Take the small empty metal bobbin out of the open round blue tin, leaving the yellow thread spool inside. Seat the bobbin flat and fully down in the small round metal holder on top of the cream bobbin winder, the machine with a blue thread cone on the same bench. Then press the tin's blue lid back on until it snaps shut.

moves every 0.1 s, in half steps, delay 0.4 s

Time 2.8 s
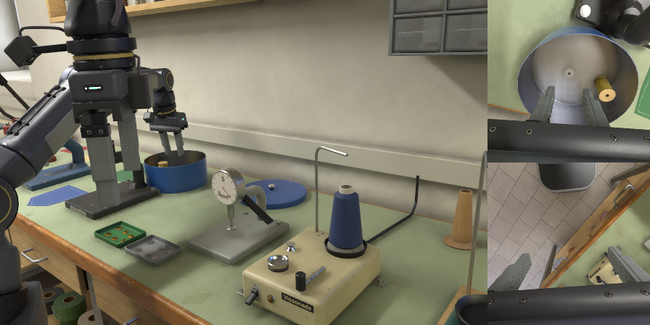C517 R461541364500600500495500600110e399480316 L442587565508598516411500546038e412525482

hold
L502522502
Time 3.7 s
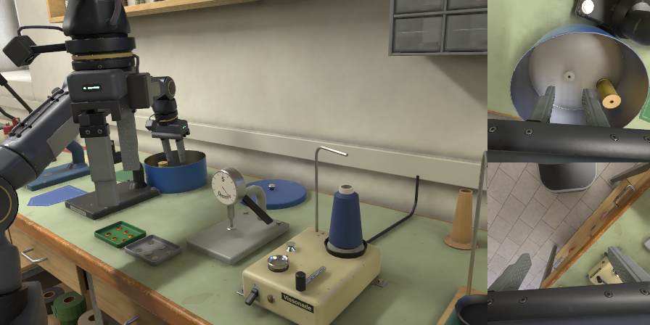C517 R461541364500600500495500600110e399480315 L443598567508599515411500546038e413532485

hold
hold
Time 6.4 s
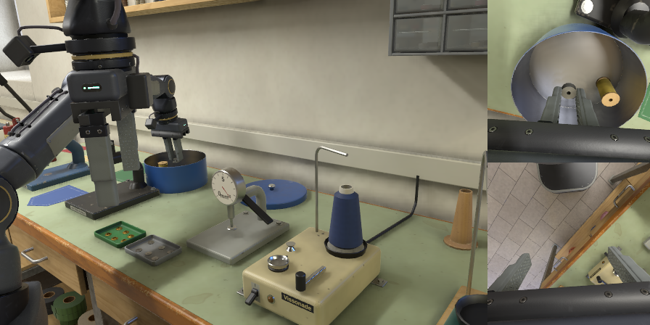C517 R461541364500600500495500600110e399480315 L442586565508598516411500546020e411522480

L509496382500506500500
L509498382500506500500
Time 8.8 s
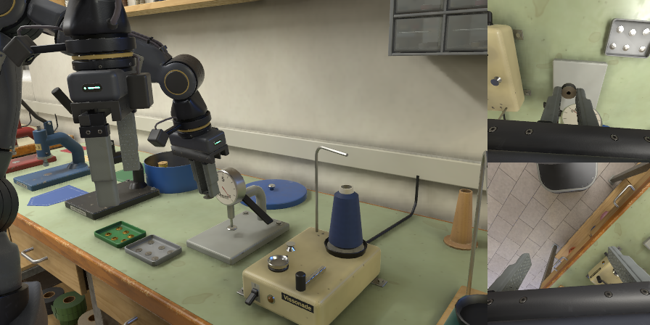C517 R461541364500600500495500600110e399480316 L482575439512598513428499569020e405487439

L566524423500508498500
L555544434500506498500
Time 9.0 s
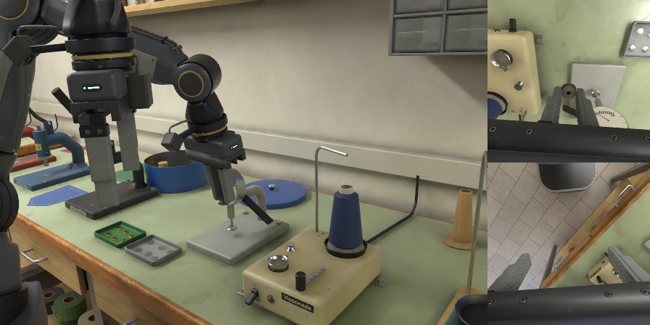C517 R461541364500600500495500600110e399480316 L490575430512599512430500571020e413489435

L535556456500504500500
L516550479
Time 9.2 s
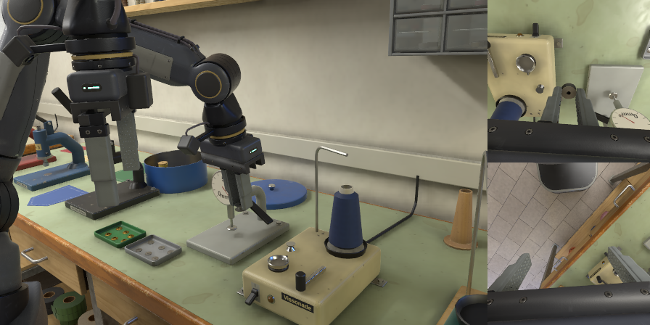C517 R461541364500600500495500600110e399480316 L498575421512599512431499573020e421491431

L502530496498502498500
hold
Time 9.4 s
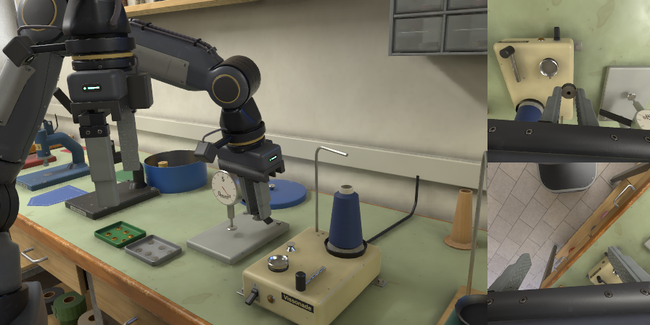C517 R461541364500600500495500600110e399480315 L505579413512599512433499575020e428495427

hold
hold
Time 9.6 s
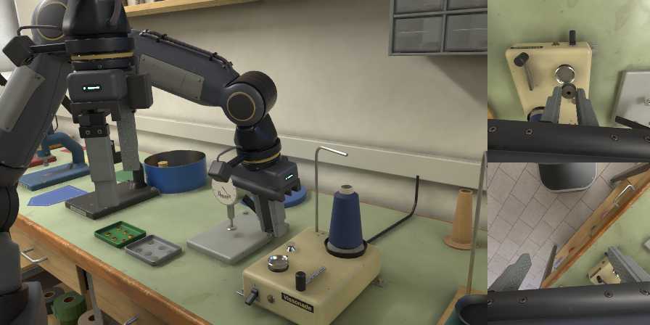C517 R461541364500600500495500600110e399480315 L508585409512599512434499575020e432497425

hold
hold
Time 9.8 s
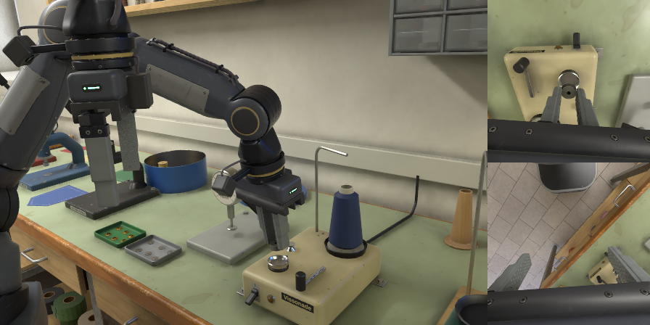C517 R461541364500600500495500600110e399480315 L508587409513598511435500576020e432498425

hold
L498498502
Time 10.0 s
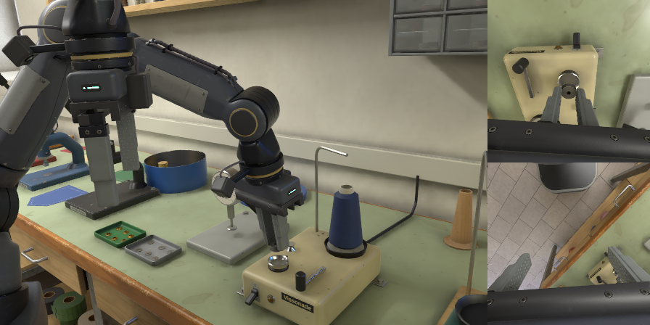C517 R461541364500600500495500600110e399480315 L508587409513599511435500576020e432498425

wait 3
L500512500
L500524500
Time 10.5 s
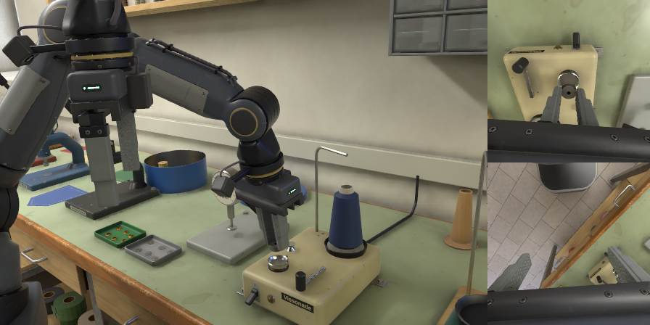C517 R461541364500600500495500600110e399480316 L508587410513599511435500576020e432498425

L500530500
L500522500
L498516500
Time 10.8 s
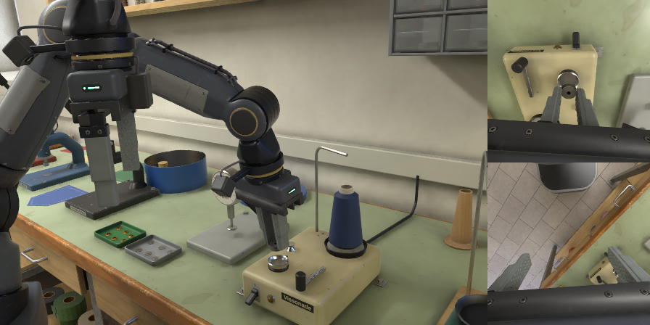C517 R461541364500600500495500600110e399480316 L508587410513598511435500576020e432498425

L498510500
hold
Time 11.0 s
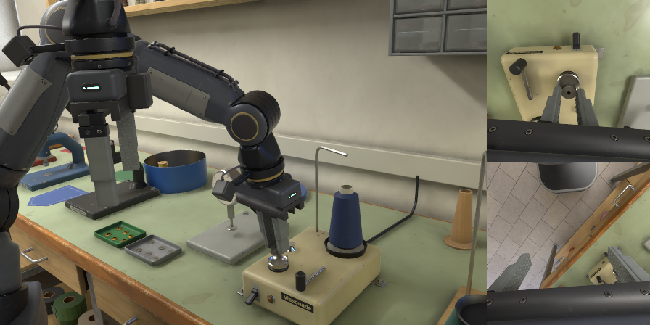C517 R461541364500600500495500600110e399480316 L508591410513599511435500576020e434499425

L498500498502500500518
L498500498
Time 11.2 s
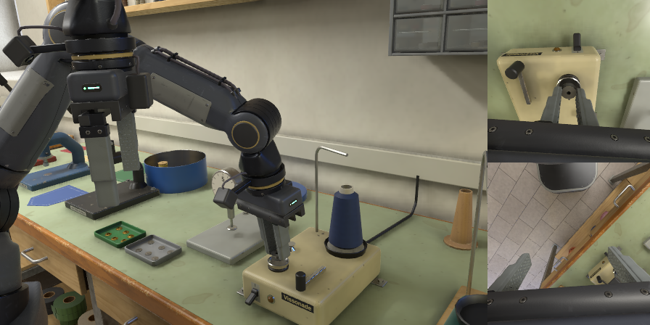C517 R461541364500600500495500600110e399480316 L509593410513599511435500576020e434499425

L498500498500500500500
hold
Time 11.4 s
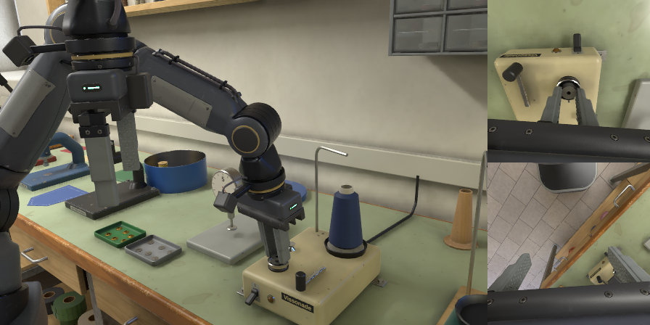C517 R461541364500600500495500600110e399480315 L509594410513598511435500576020e435499425

hold
hold
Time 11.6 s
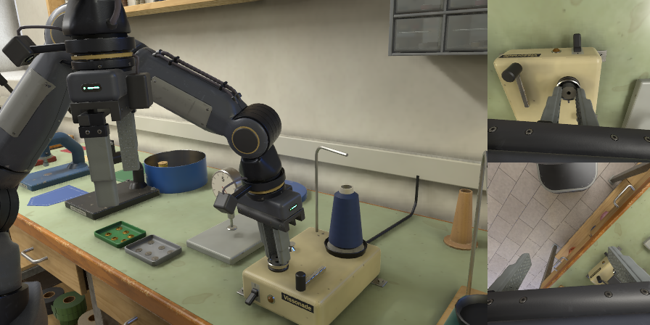C517 R461541364500600500495500600110e399480315 L509594410513598512435500576020e435500424

hold
hold
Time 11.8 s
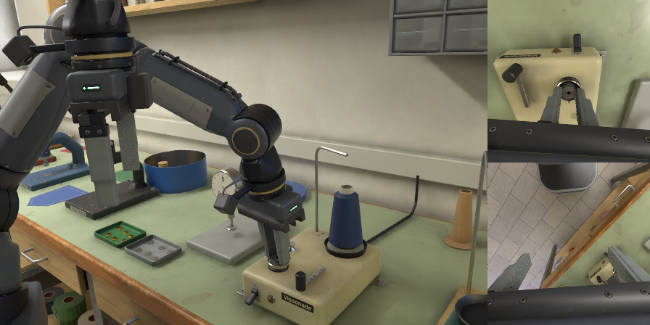C517 R461541364500600500495500600110e399480315 L509594410513598511435500576025e435500424

L498470500
L498440502
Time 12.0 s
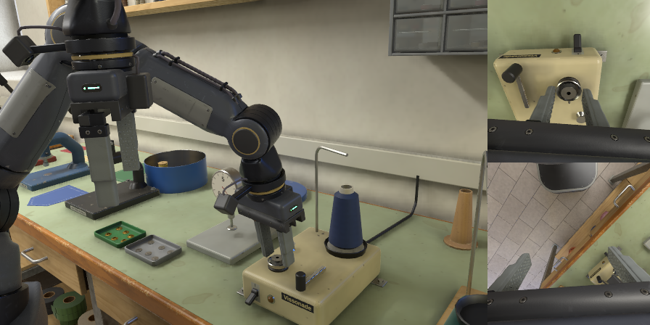C517 R461541364500600500495500600110e399480316 L509594410513598511435500576038e435500424

L497410514502500498500
L496404532504500496500
L496410560504500494500
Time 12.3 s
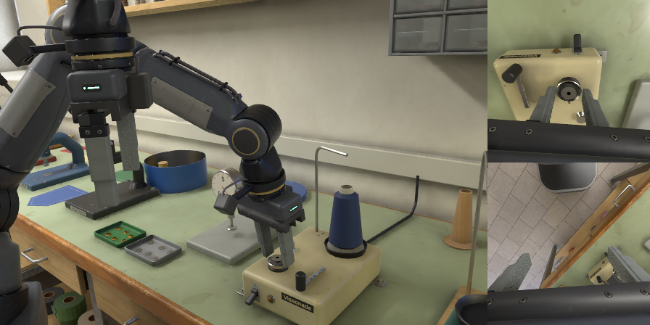C517 R461541364500600500495500600110e399480315 L508593410513598512435500576038e434499425

L492434584504500494500
L490460606504500496500
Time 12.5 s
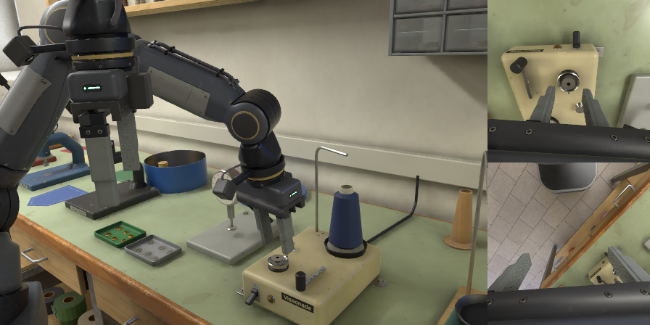C517 R461541364500600500495500600110e399480315 L508584411513598512435500576038e431497425

L490482614504500496500
L490494616504498496500
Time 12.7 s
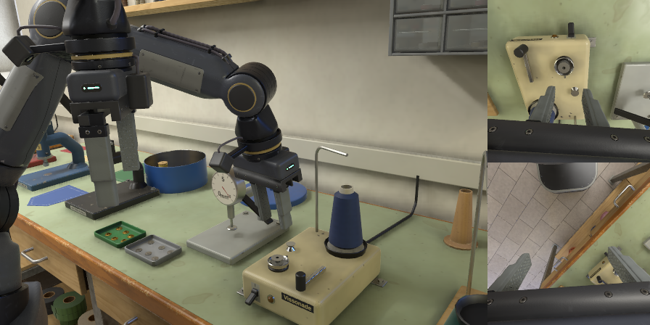C517 R461541364500600500495500600110e399480315 L508574416516598513435500576038e426494427

L490496614504498494500
L490498616504500494500
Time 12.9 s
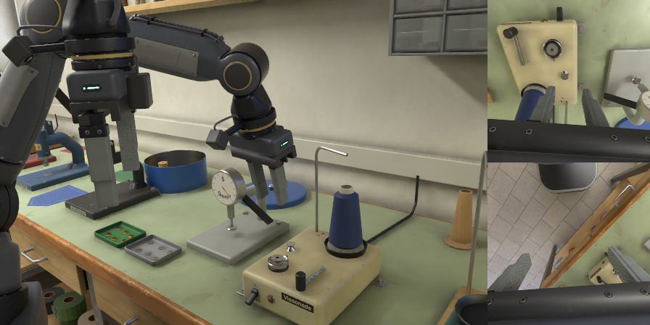C517 R461541364500600500495500600110e399480316 L507570427517597515435500576038e423492431

L490498614504500494500e485506539
L490498616504500494500
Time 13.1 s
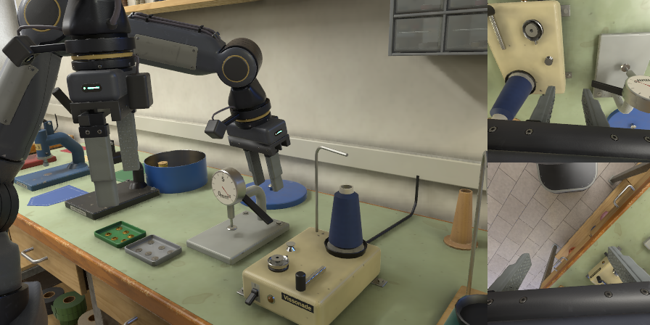C517 R461541364500600500495500600110e399480316 L507569438518597516435500576038e420492435

L490496616504500494500
L490498612504500496500
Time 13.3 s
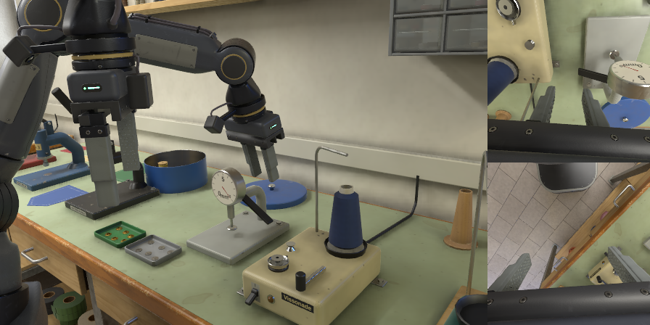C517 R461541364500600500495500600110e399480316 L506569451520596517434500576038e418492439

L490498614506498496500
L490498616506500494500
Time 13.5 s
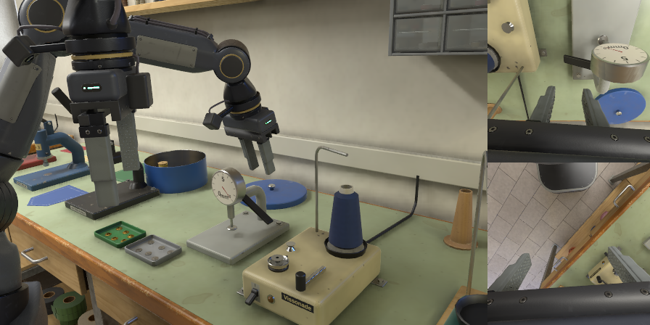C517 R461541364500600500495500600110e399480315 L505569463522596519434500575038e416493443

L492498612504500494500
L492506616504500494500
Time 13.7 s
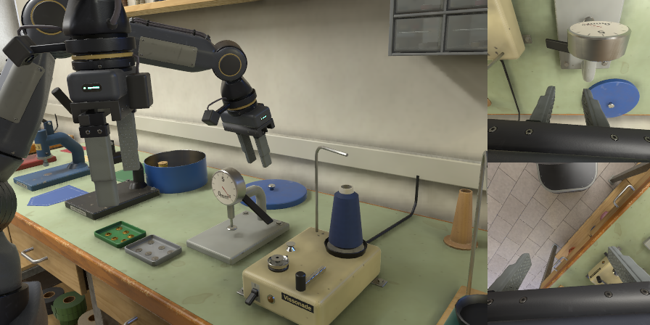C517 R461541364500600500495500600110e399480316 L504569474523595520434500575038e416494446

L498518610504500494500
L504534605504500494500
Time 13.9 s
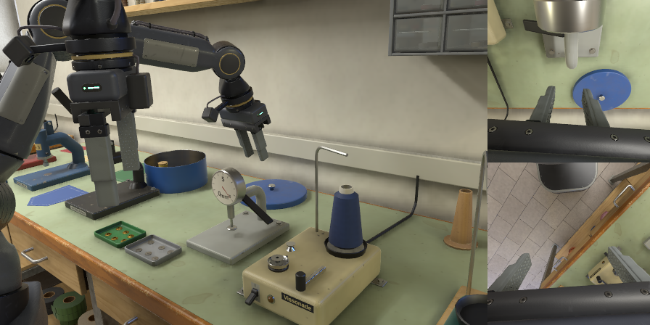C517 R461541364500600500495500600110e399480316 L503569486525594522434500575038e416496449

L511550599504498494500
L518568584506498494500
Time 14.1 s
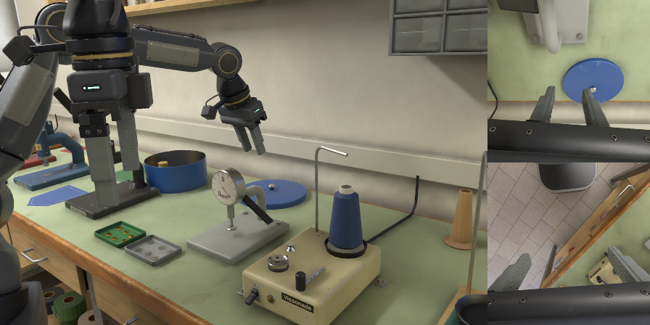C517 R461541364500600500495500600110e399480315 L502569499526594523434500575038e417498453

L525580572
L530590554504500496500
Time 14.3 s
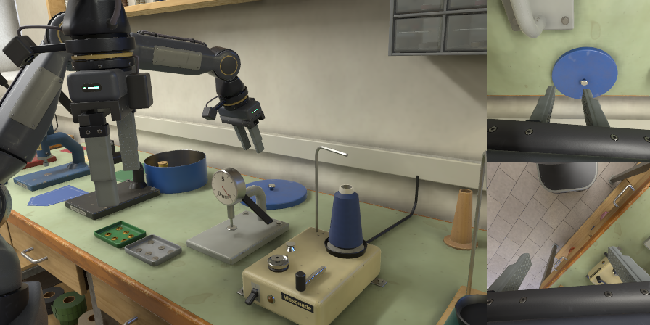C517 R461541364500600500495500600110e399480315 L503573510528593524434500575038e420503457

L531592540504500496500
L528580526
